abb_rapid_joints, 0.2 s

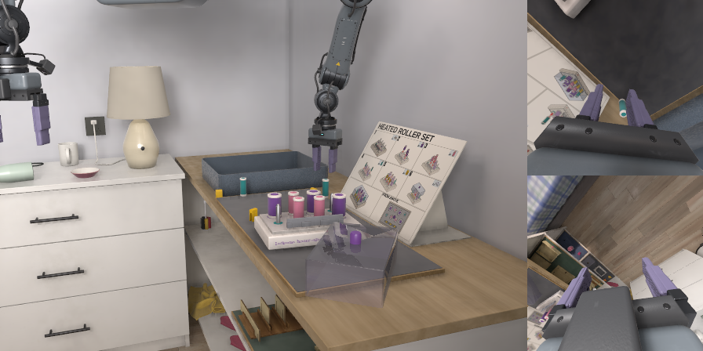R joints 77 10 -98 66 -75 -8 146, 532 -56 332, 0 0 -100, 0 -100 0, 94. L joints -29 72 -92 92 33 -17 -122, -165 470 137, 0 0 -100, -37 -93 0, 43. Torso joints 712. Base. Camera 1366 611 484, -95 -21 -24, -21 98 -1
T_ROB_R: MoveAbsJ [76.9,10.4,-98.0,66.4,-75.4,-7.6,145.9], vmax, fine, tool0;
T_ROB_R: g_MoveTo 94.0;
T_ROB_L: MoveAbsJ [-29.1,72.1,-92.0,91.8,32.6,-16.8,-121.8], vmax, fine, tool0;
T_ROB_L: g_MoveTo 42.5;
Set_torso [711.7];
Set_base [0.0,0.0,0.0];

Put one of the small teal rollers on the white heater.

T_ROB_R: MoveAbsJ [76.8,10.3,-98.2,66.1,-75.1,-7.7,145.8], vmax, fine, tool0;
T_ROB_L: MoveAbsJ [-29.9,65.4,-97.8,82.7,38.5,-15.2,-128.3], vmax, fine, tool0;
Set_torso [714.0];
